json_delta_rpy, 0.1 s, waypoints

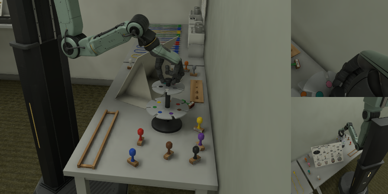R 524 99 226, -1 1 -100, 86 52 0, 24, tips 19 34 148, 31 77 150, 8 77 149, -13 49 72. Base. Camera 1007 -879 728, -46 75 -47, 86 52 0

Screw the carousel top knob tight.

{"arm": {"position": {"x": -0.7, "y": -0.2, "z": 0.1}, "rotation": {"roll": -0.4, "pitch": -0.3, "yaw": -16.5}, "grip": 0.08, "thumb": {"thumb_x": 2.1, "thumb_y": 8.7, "thumb_z": -1.9}, "index": {"index_x": -0.9, "index_y": -4.8, "index_z": -1.1}, "middle": {"middle_x": -0.2, "middle_y": -4.5, "middle_z": -0.8}, "ring": {"ring_x": 0.0, "ring_y": 1.0, "ring_z": -3.0}}, "base": {"forward": -0.4, "left": 0.0, "turn_left": 0.0}}
